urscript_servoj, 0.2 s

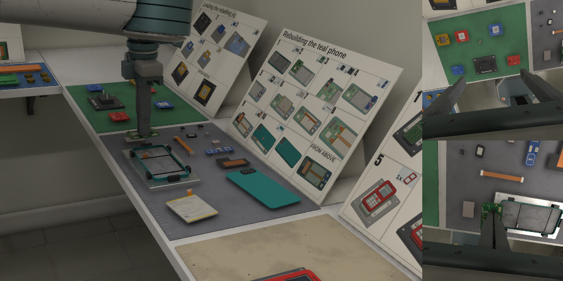R joints 87 27 -100 110 -97 80 -99, 540 -81 881, 0 0 -100, 4 -100 0, 2. L joints 99 48 -86 111 -80 98 -115, 554 247 1073, 0 0 -100, 0 -100 0, 128. Torso joints 713. Base. Camera 229 -1166 1314, 38 85 -38, 92 -39 4
servoj([1.5215, 0.4759, -1.7482, 1.9189, -1.6872, 1.3948, -1.7276]) # right
rq_move(251) # right
servoj([1.7330, 0.8303, -1.4944, 1.9438, -1.3977, 1.7111, -2.0115]) # left
rq_move(0) # left
set_torso([0.713])
set_base([0.000, 0.000, 0.0000])

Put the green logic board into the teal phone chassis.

servoj([1.5189, 0.5623, -1.7540, 1.9337, -1.6891, 1.3899, -1.7893]) # right
rq_move(248) # right
servoj([1.7327, 0.8309, -1.4946, 1.9433, -1.3981, 1.7113, -2.0124]) # left
set_base([0.000, 0.000, 0.0004])
